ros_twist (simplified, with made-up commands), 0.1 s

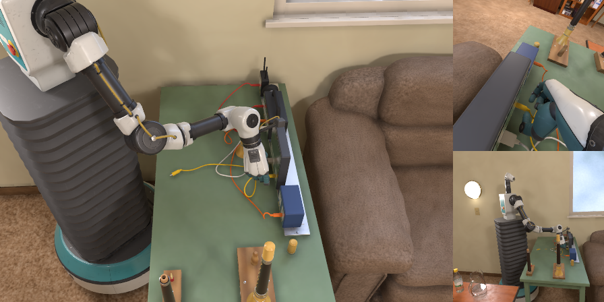R 357 -577 821, 40 -5 -92, -64 -73 -24, 13, tips 17 27 106, 17 67 107, 6 44 74, -10 41 65, -22 40 59. Base. Camera -334 -1082 1922, 46 46 -76, 72 -69 1

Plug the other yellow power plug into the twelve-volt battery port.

twist: {linear: {x: -0.032, y: 0.096, z: 0.051}, angular: {x: 0.08, y: 0.09, z: 1.05}}
gripper: {position: 0.013}
thumb: {thumb_x: 0.000, thumb_y: 0.000, thumb_z: 0.000}
index: {index_x: 0.000, index_y: 0.000, index_z: 0.000}
middle: {middle_x: 0.000, middle_y: 0.000, middle_z: 0.000}
ring: {ring_x: 0.000, ring_y: 0.000, ring_z: 0.000}
little: {little_x: 0.000, little_y: 0.000, little_z: 0.000}
cmd_vel: {linear: {x: 0.000, y: 0.000}, angular: {z: 0.00}}
